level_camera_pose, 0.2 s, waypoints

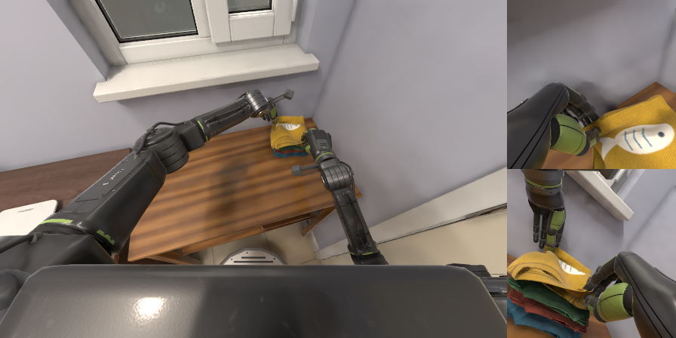R 193 497 438, -7 77 63, -1 -63 78, 0, tips 16 44 122, 21 57 125, 4 56 124, -13 53 122, -27 55 109. L 90 503 570, 39 91 9, 5 7 -100, 4, tips 16 -40 122, 21 -60 124, 5 -59 125, -12 -56 121, -28 -58 109. Base. Head 0 57. Camera 595, 0 84 54, 100 0 0
R548624359493577563499437578000t500500500i500500500m500500500r500500500l500500500 L523626393539591509505507400004t500500500i500500500m500500500r500500500l500500500 B500500500 E500500

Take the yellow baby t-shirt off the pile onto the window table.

R550623361490577563496437577000t501508497i499493498m500498499l500499500 L523626393539591509505507400000t500492497i500505498m500503499
